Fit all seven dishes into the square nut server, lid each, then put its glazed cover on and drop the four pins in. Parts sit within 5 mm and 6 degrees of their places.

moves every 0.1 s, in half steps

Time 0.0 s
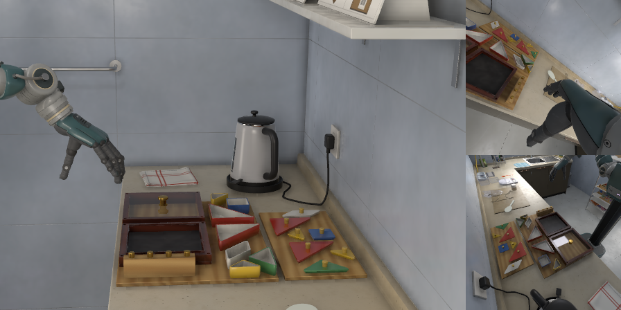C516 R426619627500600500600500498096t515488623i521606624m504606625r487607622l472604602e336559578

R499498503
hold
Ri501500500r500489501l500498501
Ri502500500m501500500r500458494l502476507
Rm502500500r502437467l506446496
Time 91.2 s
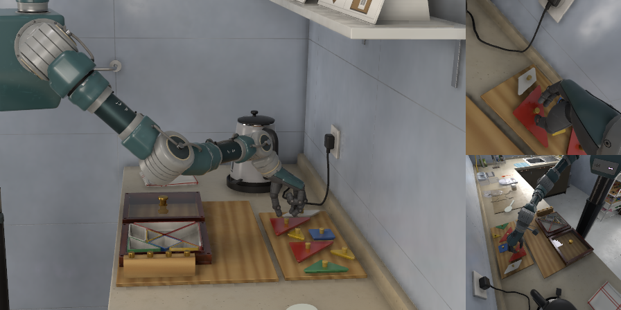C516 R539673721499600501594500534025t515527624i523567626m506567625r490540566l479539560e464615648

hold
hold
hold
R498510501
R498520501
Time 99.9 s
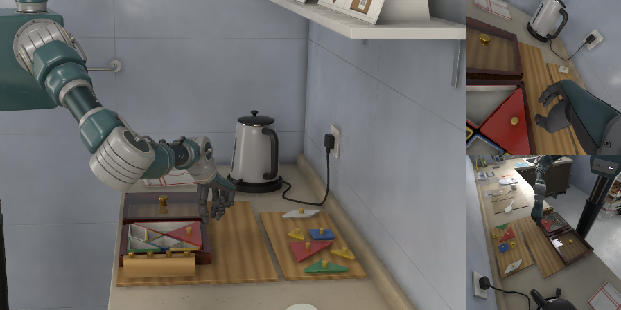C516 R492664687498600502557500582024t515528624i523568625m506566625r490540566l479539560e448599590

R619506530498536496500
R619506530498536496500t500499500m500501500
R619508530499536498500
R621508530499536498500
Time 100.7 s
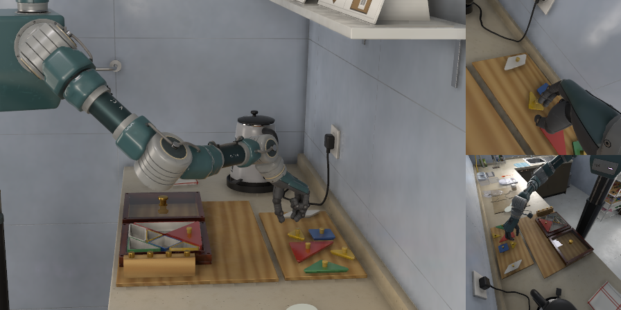C516 R542669699499600501590501545025t515527624i523567625m506567625r490540566l478539560e464610624

R609512528497532497500
R593512524498526496500
R567512515498520496500
R541510509498514496500
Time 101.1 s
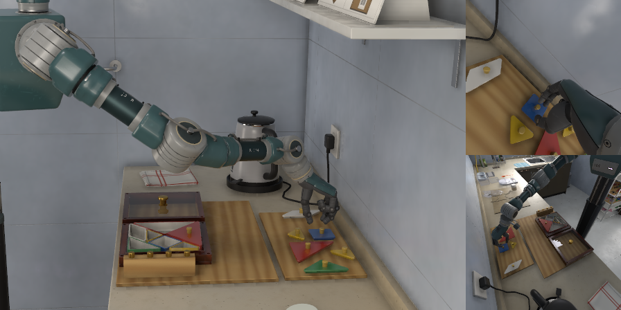C516 R559671704499600500596501529025t515527624i523567625m506567625r490540566l478539560e471607645

R519510505
R505510502
hold
hold
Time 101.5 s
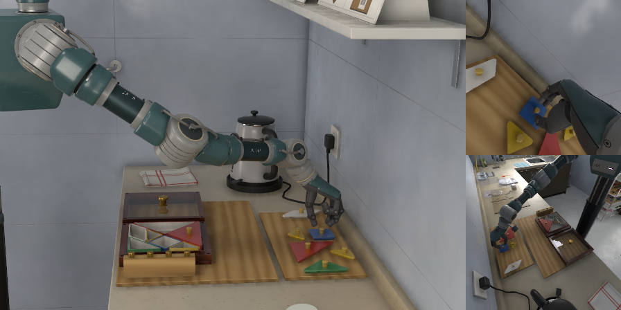C516 R561673704500600500596500527025t515527624i523567625m506567625r490540566l478539560e471606650

hold
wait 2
R498510501
R498520501
R498524501
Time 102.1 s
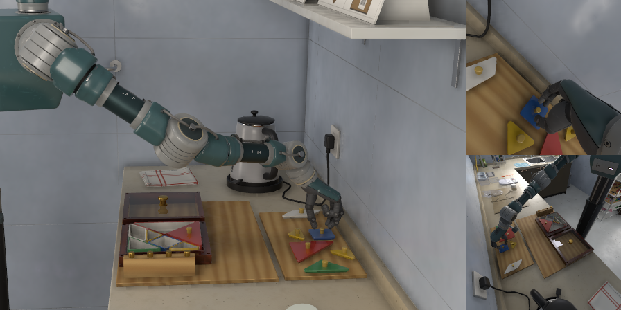C516 R561675704500600500596500527025t515527624i523567625m506567625r490540566l478539560e471606652

R498518501
R498510501
R496502502
hold
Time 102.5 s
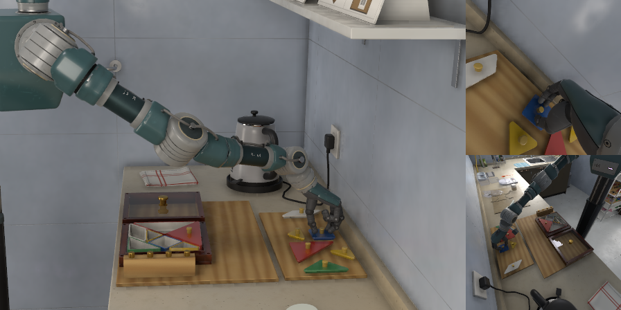C516 R561678704500600500596500527025t515527624i523567625m506567625r490540566l478539560e471606654

Rt500501500i500498500m500497500
Rt500504500i500496500m500495500
Rm500495500
Rt500504500i500496500m500495500
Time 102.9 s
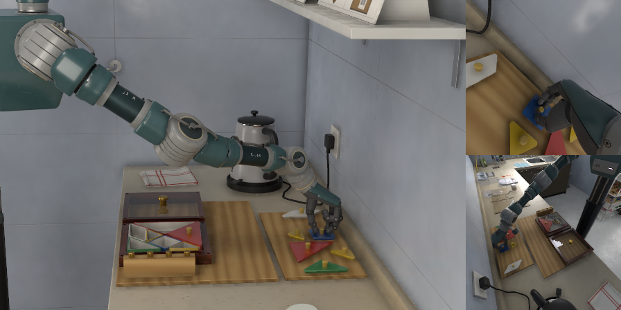C516 R561678704500600500596500527017t515530624i523563625m506562625r490540566l478539560e471606654

Rt500503500i500496500m500495500
Rt500503500i500496500m500495500
Rt500504500i500496500m500495500
Rt500504500i500496500m500495500
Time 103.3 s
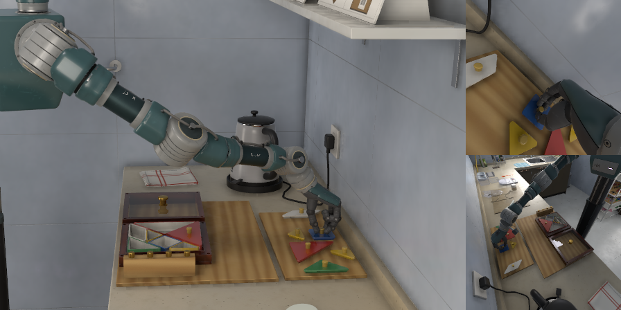C516 R561678704500600500596500527009t515533624i523558625m506556626r490540566l478539560e471606654

Rt500504500i500495500m500497500
Rt500501500i500499500
Rt500505498i500498499m500497498r500500499l501500499
Rt501510497i499497498m499495497r500500497l501500497
R496496500t501512496i499495498m499494497
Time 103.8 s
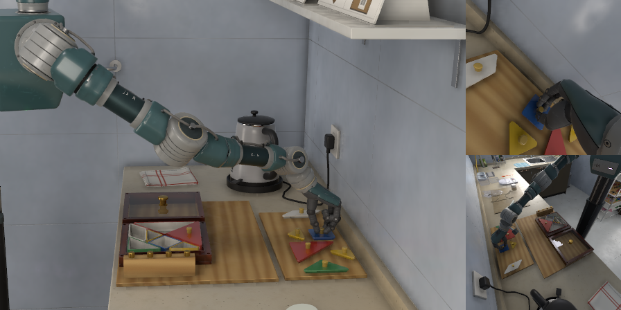C516 R561678704500600500596500527007t515534624i524557625m506555625r490540565l479539559e471606654

R496484502r500500497l501500497
R496470502i499494498r500500497
R496458502502500499500r500500497l500500498
R496458500r500500497l500500498
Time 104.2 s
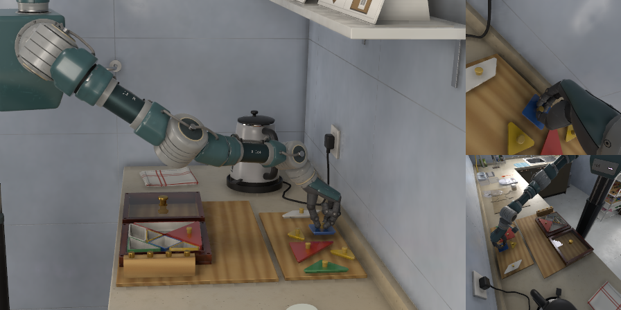C516 R561674704500600500596500527005t516536624i524557625m506554625r491540561l479539555e471606651

R498472501
R496488502m500496498r500501497l500501498
R496496502
hold
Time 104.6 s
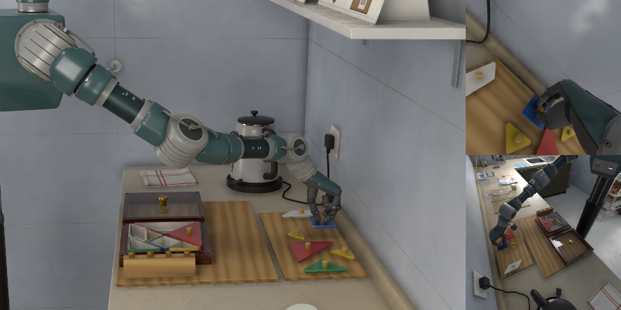C516 R561670705500600501596500527005t516536624i524557625m506553625r491541558l479540553e471606649

R495496498t500510497r499501499l500501498
R481490495500504500500e498502479
R460484488500510500500e490510456
R436482481499514498500r500501499
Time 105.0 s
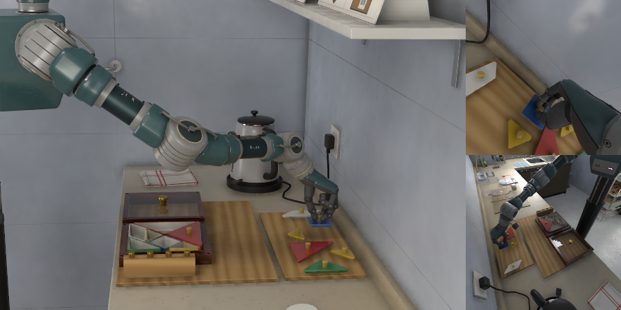C516 R558668703500600501597499524005t515536624i524557625m506553625r490542557l478541551e471607644

R415484473497518499500
R395484466497522499500
R381482463499526498500
R373484460499528498500
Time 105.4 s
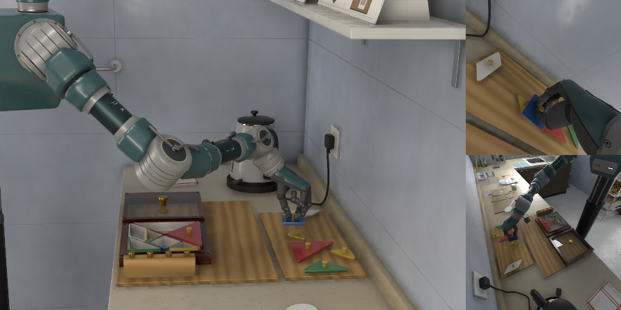C516 R538665696502600500600498509005t515536624i524557625m506553625r490542556l478541551e462614628

R370484459497530499500e451522436
R372486458496530500500
R372486458496528500500
R370488459498528501500
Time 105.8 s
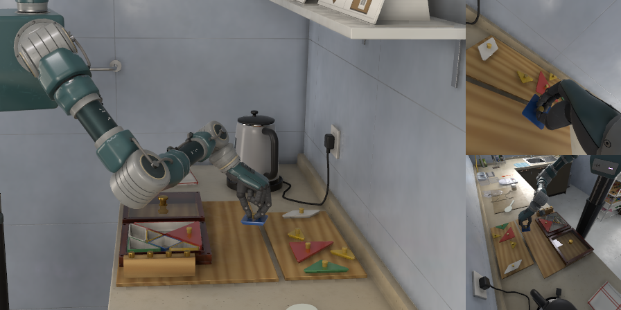C516 R516662689504600498600496491005t515536624i524557625m506553625r490542556l478541551e451618615

R370486459498530501500e450516463
R372488458496530502500e453514470
R372490458496530500500e451516475
R370498459496528500500e445520478
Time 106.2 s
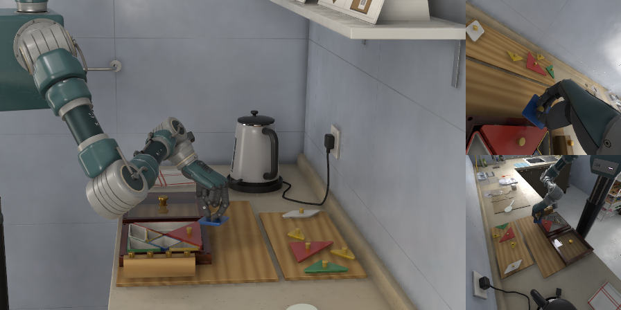C516 R487659678504600496595495469005t515536624i524557625m506553625r490542556l478541551e441621608

R373504460496528500500i498493498m500497499l500501500e442520481
R390516466496524502500
R413526474496520502500e438520491
R444530485496514502500e448518496
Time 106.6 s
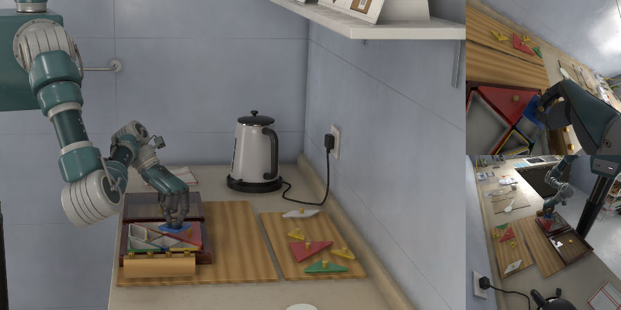C516 R465662671504600494588494454005t515536624i523557626m506554625r490543556l478542551e429625605

R468526492
R486522497
R496516500
hold
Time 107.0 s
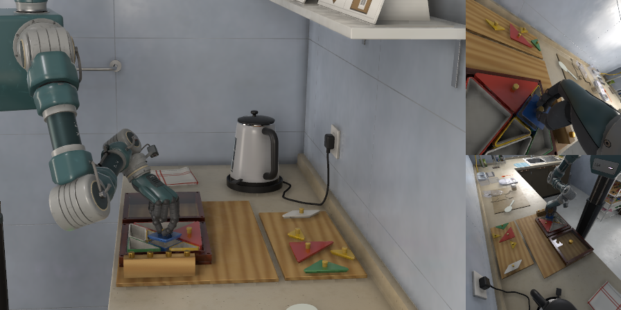C516 R461666669503600493587494451005t515536624i523557626m506554625r490543556l478542551e424627604

R499502503
hold
hold
hold
R499500503500506500500
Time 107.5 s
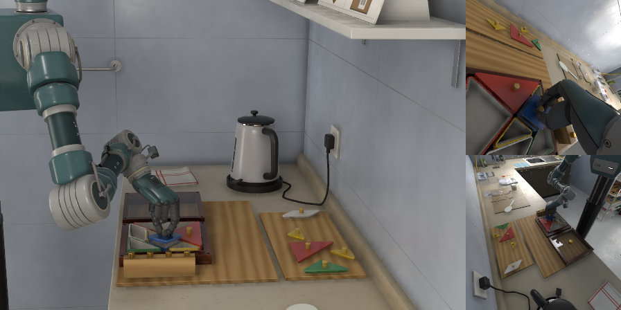C516 R461667670503600493587494451005t515536624i523557626m506554625r490543556l478542551e424627604

R499504503498510501500
R499510503
R499514503
R497510508
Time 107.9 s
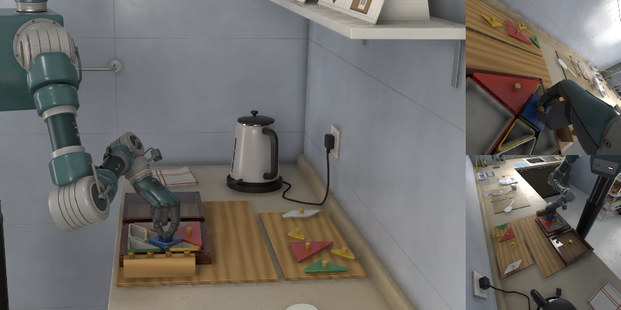C516 R462669670502600492585494447005t515536624i523557626m506554625r490543556l478542551e423628606

R495504513502500499500
R496502510509500501500
R498504501515500500500
R499504492513500501500
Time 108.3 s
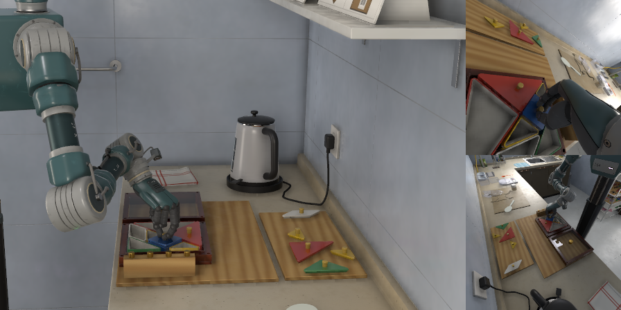C516 R461670671502600499585498447005t515535624i523557626m506554625r490543556l478542551e422628605

R499502492
R498502496
R498504501
hold
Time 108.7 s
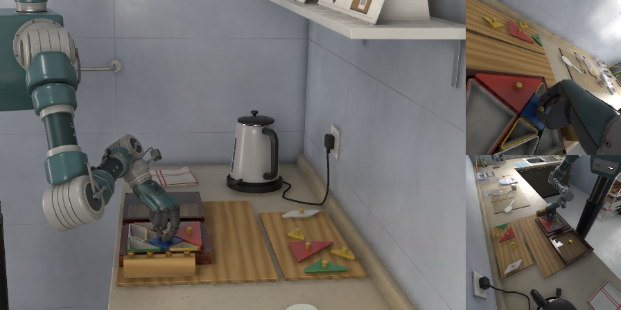C516 R461670670502600500585499447005t515535624i523557626m506554625r490543556l478542551e421627603

hold
hold
Rt502510497i499492497
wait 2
Rt501505499i499496499m500498499
Rt499500500i499500500m500501500
Rt500499500i500501500
Rt500498500i500502500m500502500
Rt500498500i500502500m500502500
Rt500497500i500503500m500503500
Rt500492500i500508500m500511500r500500503l500498503
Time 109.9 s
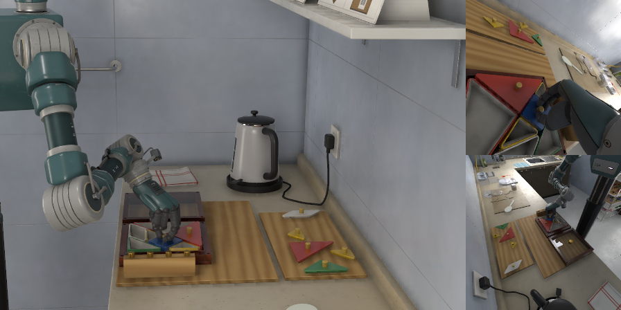C516 R461670670502600500585499447010t515533624i524559625m506557625r490543556l478542551e421627603

Rt500491501i500509500m500512500r500499504l500499503
Rt500491501i500508500m500507500r500497504l501498505
Rt500493500m500501500r500499505l500500503
R498492501t500492500i500501500m501500500r500499505l500500503
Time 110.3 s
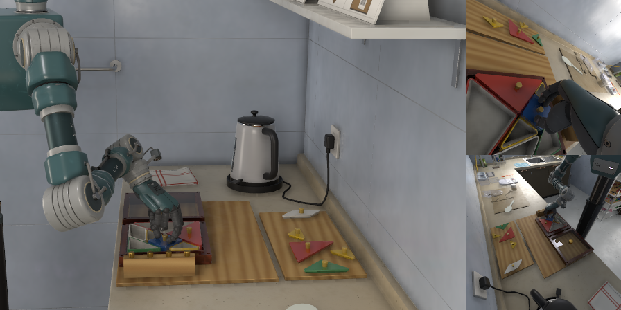C516 R461670670501600500585499447027t515526624i524569625m506567625r490540561l478540556e421627603

R498472501i500498500r500500504l500500502
R516460498t500500501e523492497
R549464493t500505500r500500501l501500501e536484493
R584480484498496501500t500506500m499500500r500500501l501500501
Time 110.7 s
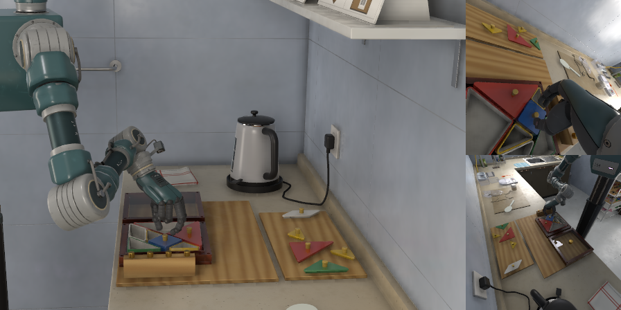C516 R466664670502600500585499447030t515522625i524567625m507567625r490540565l478540558e425626603

R613494479
R626502475500494500500l500499501
R631504476502494499500e549470493
R628506474502494499500e549472497
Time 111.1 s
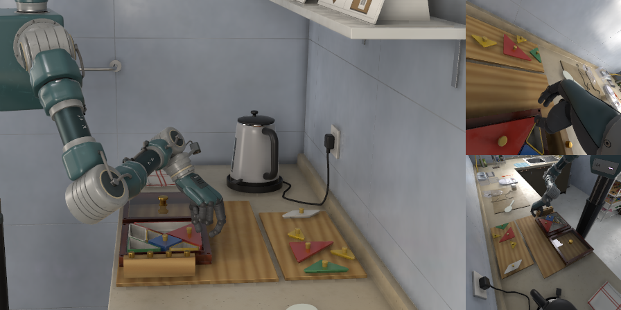C516 R490664665501600500587499450026t515526624i524567625m506567625r490540566l479539559e435620602

R630508474499494498500e548478506
R628510474499494498500e546482516
R629510476e546484522
R629510476502494499500
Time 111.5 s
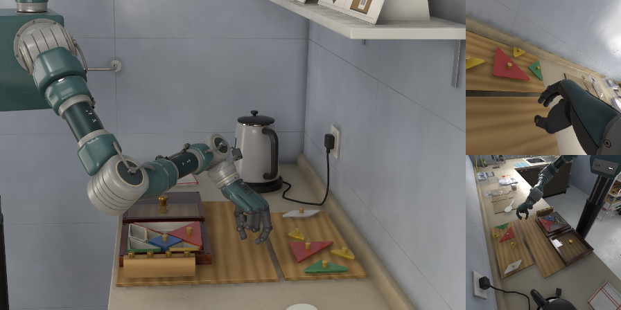C516 R517666660500600500588499453026t515526624i524567625m506567625r490540566l478539559e444617605

R629512476
R626512475499494498500
R622514475499494498500
R604512480
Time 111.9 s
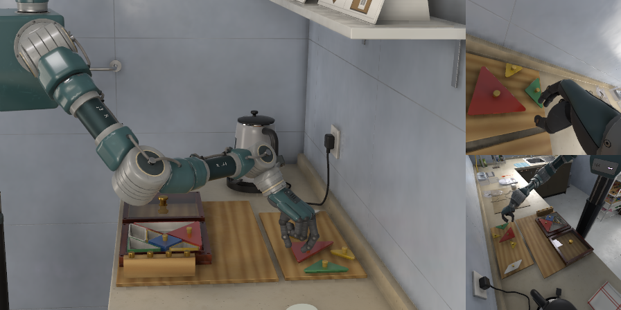C516 R543669654500600500590500457026t515526624i524567625m506567625r490540566l478539559e455614614

R576512485499496498500
R546512491
R522514495
R507510501
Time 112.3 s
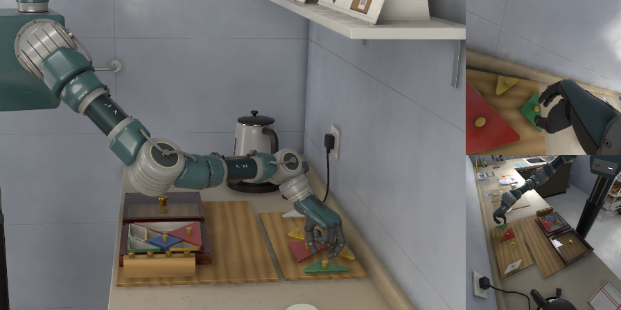C516 R555672652500600500591500458026t515526624i524567625m506567625r490540566l478539559e461612621

R501504502
hold
hold
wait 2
R499510498502500499500
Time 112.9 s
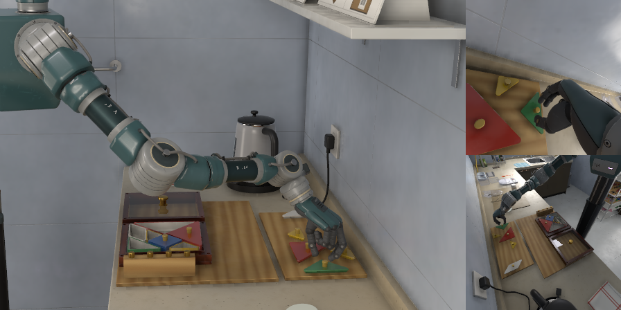C516 R556673652500600500591500458026t515526624i524567625m506567625r490540566l478539559e461612621

R501522497504498498500
R499526498
R498520501
R496512502
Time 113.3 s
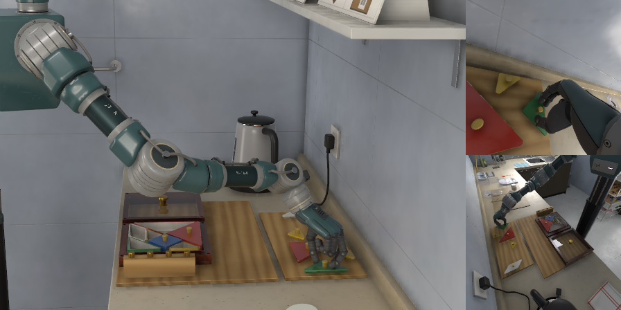C516 R556678652501600501591500459026t515526624i524567625m506567625r490540566l478539559e460613622

hold
hold
Rt500502500i500497500m500497500
Rt500505500i500495500m500495500
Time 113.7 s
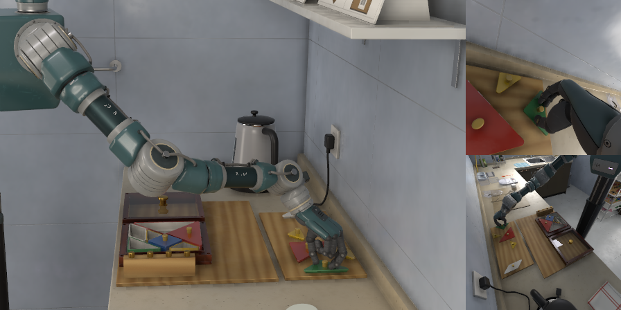C516 R556678652501600501591500459023t515527624i524565625m506565625r490540566l478539559e460613623

Ri500495500m500495500
Rt500505500i500495500m500495500
Rt500505500i500495500m500495500
Rt500505500i500495500m500495500
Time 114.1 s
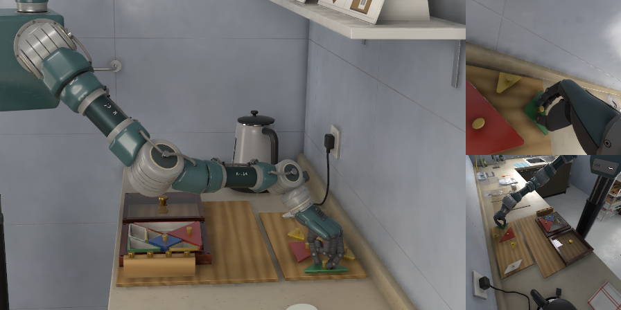C516 R556678652501600502591500459013t515531625i524559626m506559625r490540566l478539559e460613623

Rt500506500i500494500m500495500
Rt500507500i500500499m500495500
Rt500507499m500499499
Rt500505498i499496499m500498499
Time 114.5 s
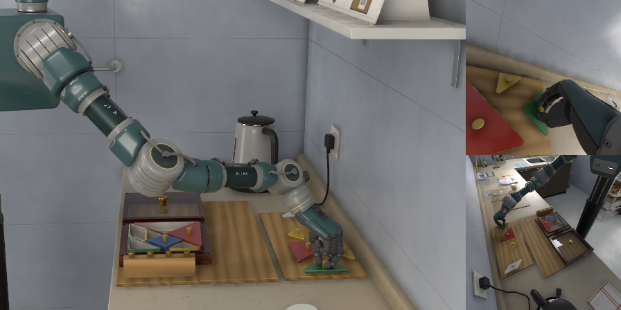C516 R556678652501600502591500459007t515535625i524559625m506557626r490540566l478539559e460613623

Rt501508497i499492499m500496498r500500498l501500499
Rt501511496i498490498m500493497r500500497l501500497
R498500501t501512496r500500497
R496488502t501513496r500500497l501500497
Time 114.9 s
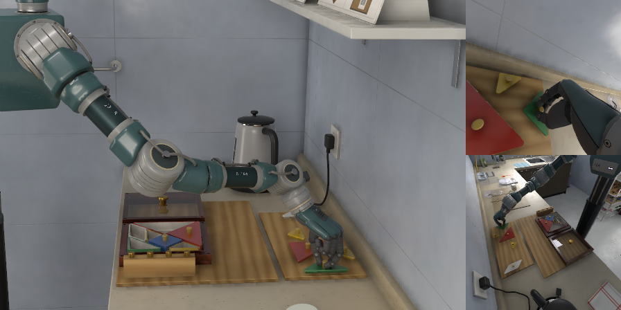C516 R557678652501600501591500459005t515535625i524556626m506555625r490540563l479539556e460613623

R496472502r500500497e505488487
R497458499t502513496r500500497l500500498
R497456499
R496472502r500500497l500500498
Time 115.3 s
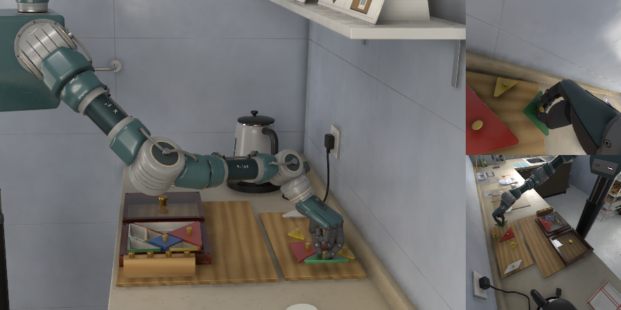C516 R556671651501600501591500459005t514535625i524556626m506555625r490540560l479539554e461611620

R497488503
hold
Rr500501498l500501499
R496496500
R479490502499490498500
